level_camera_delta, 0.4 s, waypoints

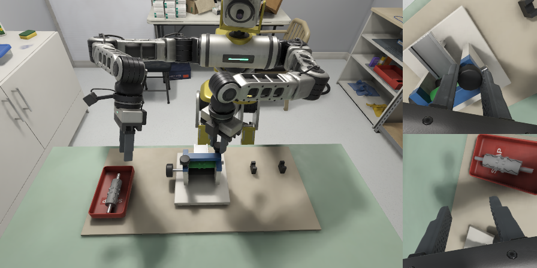R -190 460 391, -12 87 -48, -47 38 80, 50. L 60 515 466, 0 100 0, 70 0 -72, 28. Camera 1498, 1 71 71, 100 -2 0

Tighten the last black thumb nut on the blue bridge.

R500500500 L500499500500522500472
